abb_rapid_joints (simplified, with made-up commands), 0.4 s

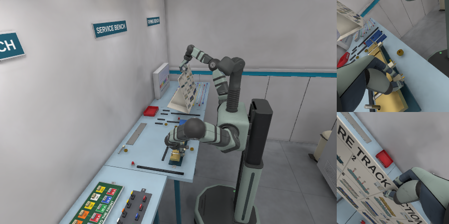R joints 165 21 -15 52 56 -82 -81, 418 -482 386, -25 0 -97, 97 0 -25, 0, tips 12 32 104, 17 42 105, 4 43 105, -10 41 102. L joints 147 39 18 130 7 -33 -90, 330 139 52, -19 0 -98, -2 100 1, 4, tips 13 -26 105, 13 -48 106, 6 -38 52, -9 -36 47. Torso joints 670. Base. Camera 149 1007 842, 25 -84 -48, -97 -25 -6
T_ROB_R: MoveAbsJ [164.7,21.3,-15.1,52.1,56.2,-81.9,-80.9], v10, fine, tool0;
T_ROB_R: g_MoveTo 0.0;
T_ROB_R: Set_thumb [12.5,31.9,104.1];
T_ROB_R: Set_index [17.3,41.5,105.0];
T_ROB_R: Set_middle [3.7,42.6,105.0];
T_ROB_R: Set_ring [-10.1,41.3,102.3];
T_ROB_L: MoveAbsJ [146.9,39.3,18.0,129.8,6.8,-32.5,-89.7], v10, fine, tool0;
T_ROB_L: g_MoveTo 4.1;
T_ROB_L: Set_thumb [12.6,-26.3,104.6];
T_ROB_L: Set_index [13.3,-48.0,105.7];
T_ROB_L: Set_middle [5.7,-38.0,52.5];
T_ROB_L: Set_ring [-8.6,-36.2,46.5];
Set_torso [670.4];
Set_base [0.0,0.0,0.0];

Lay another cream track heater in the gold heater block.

T_ROB_R: MoveAbsJ [164.7,21.2,-15.2,52.0,56.1,-82.1,-80.8], v10, fine, tool0;
T_ROB_R: Set_thumb [14.4,57.9,91.1];
T_ROB_R: Set_index [15.8,22.4,94.3];
T_ROB_R: Set_middle [3.9,40.1,103.8];
T_ROB_R: Set_ring [-9.4,37.1,100.3];
T_ROB_L: MoveAbsJ [147.0,39.4,18.0,129.7,6.8,-32.6,-89.7], v10, fine, tool0;
T_ROB_L: g_MoveTo 4.7;
T_ROB_L: Set_thumb [12.6,-25.3,104.7];
T_ROB_L: Set_index [13.2,-48.5,105.0];
T_ROB_L: Set_middle [5.7,-38.0,52.4];
T_ROB_L: Set_ring [-8.6,-36.3,46.5];
Set_base [0.1,0.1,0.0];
